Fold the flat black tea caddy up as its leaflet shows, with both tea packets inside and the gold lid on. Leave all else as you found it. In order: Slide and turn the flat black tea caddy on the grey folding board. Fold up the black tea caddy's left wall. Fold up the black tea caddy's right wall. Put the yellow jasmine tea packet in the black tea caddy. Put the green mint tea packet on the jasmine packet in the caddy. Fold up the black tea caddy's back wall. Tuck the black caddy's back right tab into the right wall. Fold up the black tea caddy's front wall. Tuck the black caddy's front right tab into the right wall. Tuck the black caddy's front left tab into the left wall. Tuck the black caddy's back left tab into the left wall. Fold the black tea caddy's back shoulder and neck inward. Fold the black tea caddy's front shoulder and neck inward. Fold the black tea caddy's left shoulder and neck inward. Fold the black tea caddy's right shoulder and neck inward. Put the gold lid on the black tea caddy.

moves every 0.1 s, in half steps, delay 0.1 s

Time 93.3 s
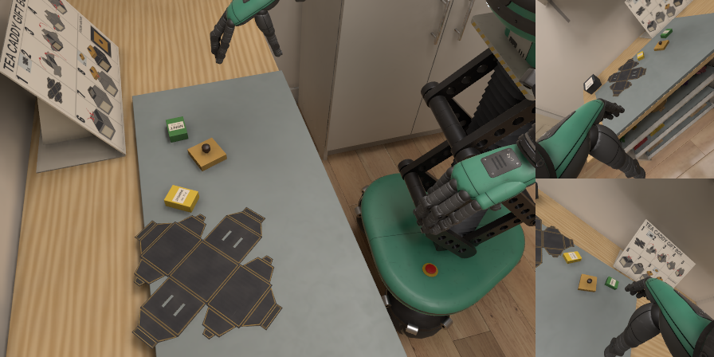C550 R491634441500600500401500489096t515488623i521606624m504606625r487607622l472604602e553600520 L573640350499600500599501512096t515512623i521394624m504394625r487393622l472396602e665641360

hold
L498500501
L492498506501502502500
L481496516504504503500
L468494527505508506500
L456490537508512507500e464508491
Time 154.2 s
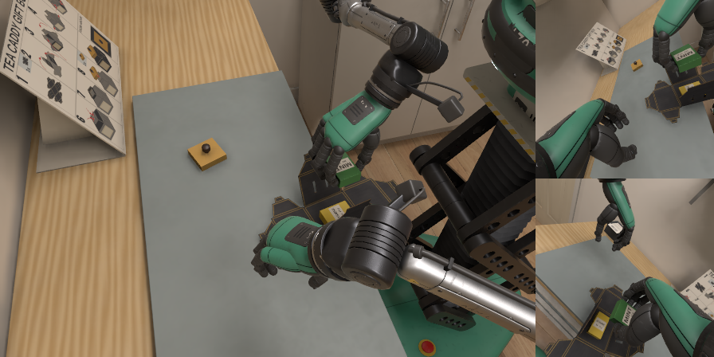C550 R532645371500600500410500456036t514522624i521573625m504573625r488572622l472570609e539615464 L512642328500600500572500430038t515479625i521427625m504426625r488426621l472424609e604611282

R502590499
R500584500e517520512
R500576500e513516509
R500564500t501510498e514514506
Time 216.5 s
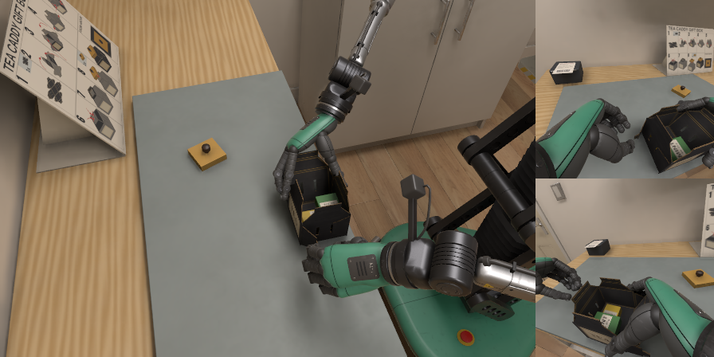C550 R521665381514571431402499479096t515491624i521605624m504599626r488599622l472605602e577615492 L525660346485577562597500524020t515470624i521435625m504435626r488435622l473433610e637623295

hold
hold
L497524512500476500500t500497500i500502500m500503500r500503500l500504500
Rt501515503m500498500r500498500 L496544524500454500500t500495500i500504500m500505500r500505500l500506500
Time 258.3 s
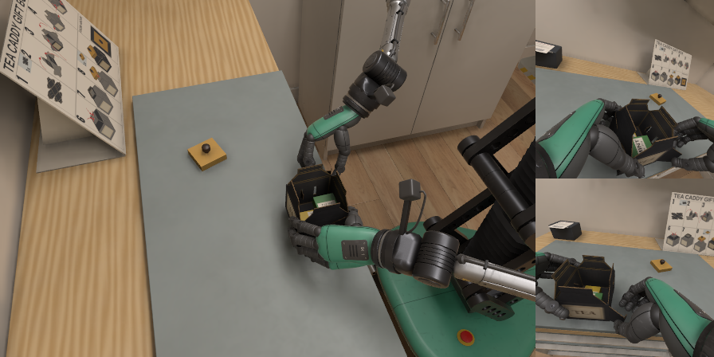C550 R526670393497586450400500506023t515528624i521565625m504565625r488565622l473567609e582618495 L524665365480556581597500523091t515508624i521401625m505403626r488402622l472407608e634625298

R484500499500520500500t501515495i500493498m500496499r500496500
R490500494500510500500t501511497i500494499
R491500491500496500500t500503500i500498500r500499500l500499500
R490500489500474500500t500502500i500498500m500498500r500498500l500498500
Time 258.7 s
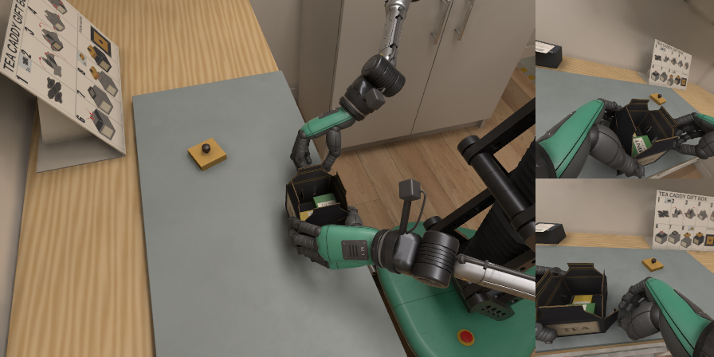C550 R523670393492586450401500515002t516543620i521558623m504561624r488561622l473562609e581620492 L524665365480556581597500523091t515508624i521401625m505403626r488402622l472407608e634625298

R491500491500458500500t500503500i500497500m500497500
R490500494500448500500t501504499m500497500
R490500494500446500500t501504499i500497500m500497500
R489500492500448500500t500501500
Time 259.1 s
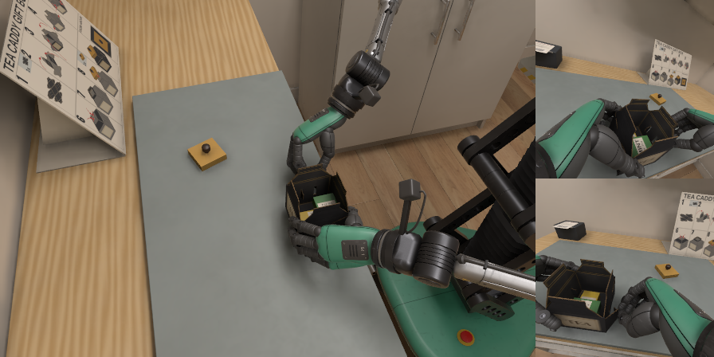C550 R521670391507587451401500486000t516545620i521556624m504558624r488559622l473561609e578613494 L524665365480556581597500523091t515508624i521401625m505403626r488402622l472407608e634625298

R491500491500448500500t499491504i500503502m500501502
R491500491500448500500i500503501m500502501r500499500l500499500
R489498492500448500500t500495502i500501500m500501500l500500499
R488498493498454501500t500497501i500500501m500499500l500500499
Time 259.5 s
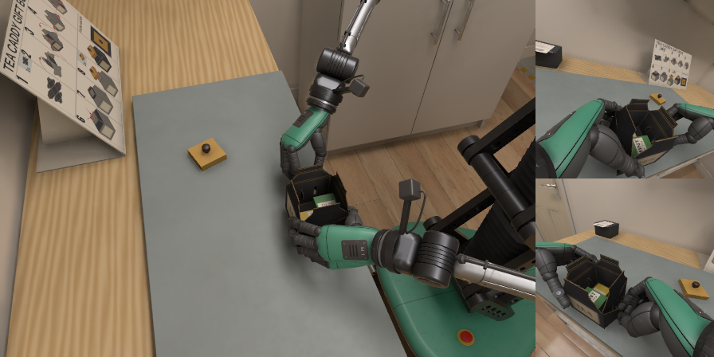C550 R520670389525587457412501452006t515538624i521558625m504559625r488558622l473560609e571606492 L524665365480556581597500523091t515508624i521401625m505403626r488402622l472407608e634625298

R490498494498462501500t500498501i500500501l500501500
R496498495500472500500m500500501r500501500l500500501
R498498496500480500500
Re496500493
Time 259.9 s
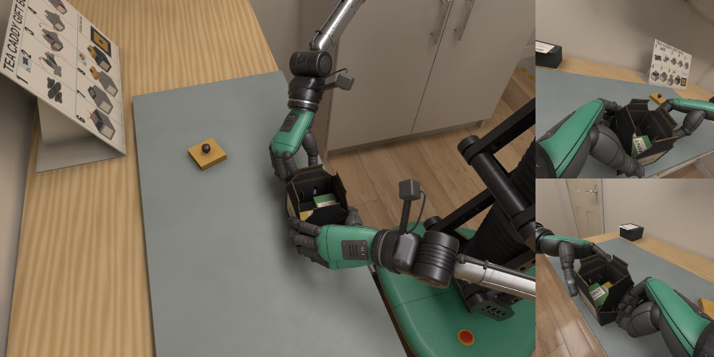C550 R519670388534587464427500432008t515535625i521558626m504558625r488558621l473561609e569606487 L524665365481556581597500523091t515508624i521401625m505403626r488402622l472407608e634625298

R499500498500496500500
R499500498500498500500t501501500
hold
hold
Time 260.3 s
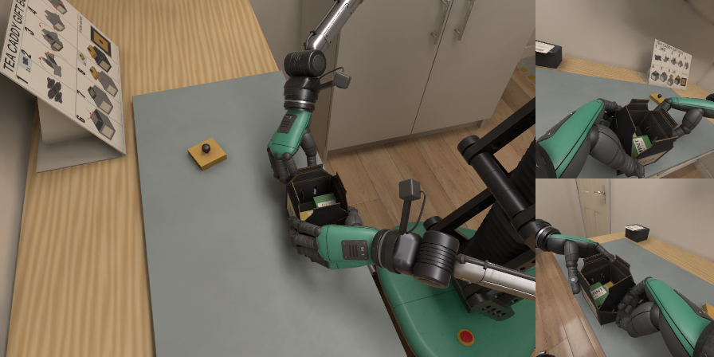C550 R519670388535587465429500429008t515535625i521557626m504558625r488559622l473560610e568606487 L524665365481556581597500523091t515508624i521401625m505403626r488402622l472407608e634625298

hold
Rt501501499i500501500
R502500499500510500500
R506502499500528500500
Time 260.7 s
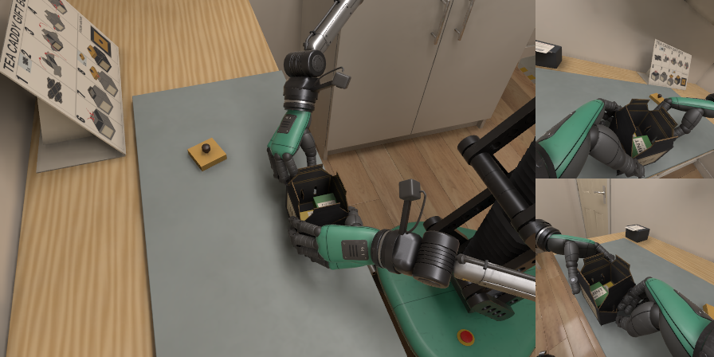C550 R519670388535587465429500430007t515536624i521557625m504558625r488559622l473560610e568606487 L524665365481556581597500523091t515508624i521401625m505403626r488402622l472407608e634625298

R509500500500540500500i500501500
R511500499500544500500
R511498499500546500500
R510500497499548498500
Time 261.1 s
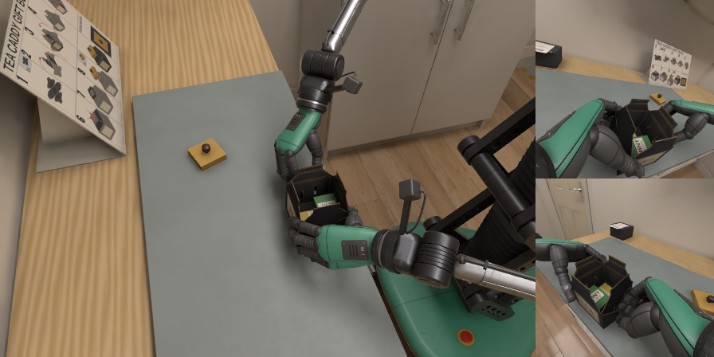C550 R520670388524587457413500451007t515536624i521558625m504558626r488559622l473560610e571605492 L524665365481556581597500523091t515508624i521401625m505403626r488402622l472407608e634625298

R510498497499544498500
R510498497500536500500
R511500499500530500500
R511502499500524500500t502499501
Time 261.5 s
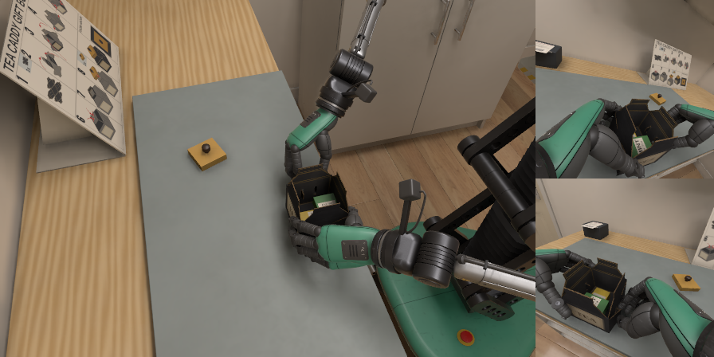C550 R522669388511587451403500478006t514537624i521558625m504558626r488559622l473560610e575611493 L524665365481556581597500523091t515508624i521401625m505403626r488402622l472407608e634625298

R513502498500520500500
R510500497500516500500t503498501
Rt503498501
R498502496499498498500t504498501i500498500
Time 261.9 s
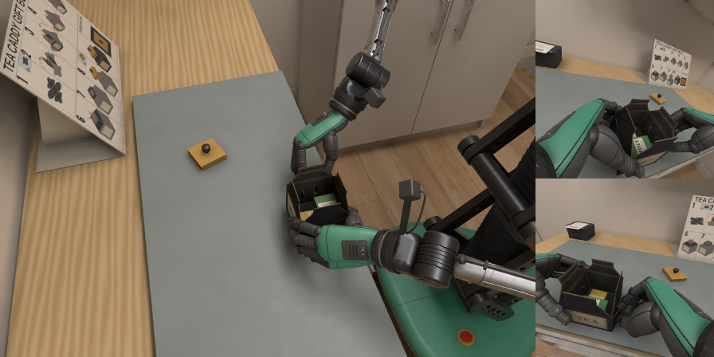C550 R523669388504587450400499491007t513537624i521559626m504558626r488559622l473560610e577614493 L524665365481556581597500523091t515508624i521401625m505403626r488402622l472407608e634625298

R493502495499500498500t504498501e490494494
R490502494501510497500e494504487 Lt499484503i500509502r500503501
R491502491502518499500t505499501e498514483
R494502492500516500500
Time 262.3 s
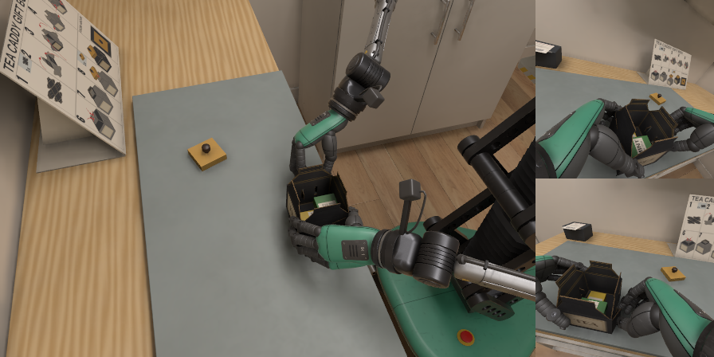C550 R522669388503587450400500494010t512533625i521557626m504558626r488559622l473560610e576614491 L524665365481556581597500523092t515508624i521400625m505403626r488402622l472407608e634625298

R494504492500512500500t507503500 Lt500484503r500501500
R496504491500510500500t508505499
R496504491499510498500t509506499
R496504491499510498500t510507498
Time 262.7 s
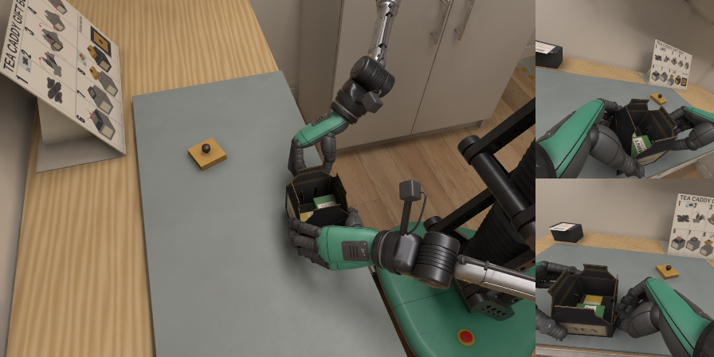C550 R521669387498587450400500503012t511531625i521557626m504558626r488559622l473560610e576616490 L524665364480556580597500523092t515508624i521400625m504402626r488402622l472407608e634625298

R496504491500508500500t511508498
Rt512509498 L504510507
Rt512510498
Rt513510498
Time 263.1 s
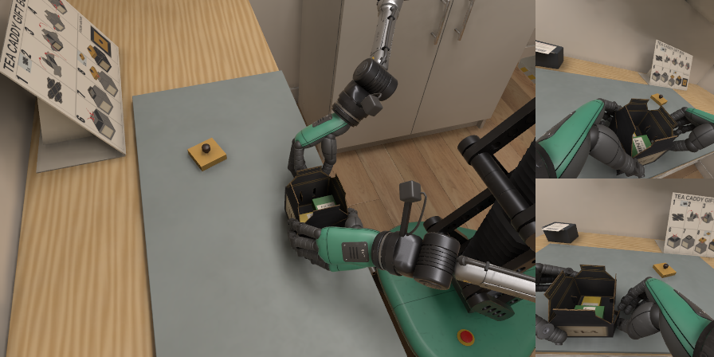C550 R521669387497587451400500506011t511532625i521557626m504558626r488559622l473560610e576617489 L524665364480556580597501524092t516507624i521400625m504402625r488401622l472407608e635625298

Rt514510497
R496502497t514510497
R499500507t514510497
R501498515498498501500t513509497
